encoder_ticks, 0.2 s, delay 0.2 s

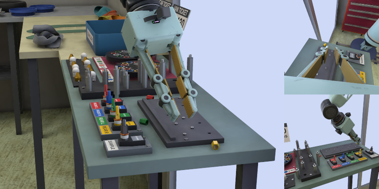R joints 32 49 89 -31 78 -24, 531 -522 877, -68 -17 -72, -17 98 -7, 29. Torso joints 18. Camera -410 -229 1208, 93 -20 -29, -21 -98 0
2418,2604,3064,1694,2932,1776,29,18

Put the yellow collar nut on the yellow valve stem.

2535,2669,2942,1818,3045,1811,29,18
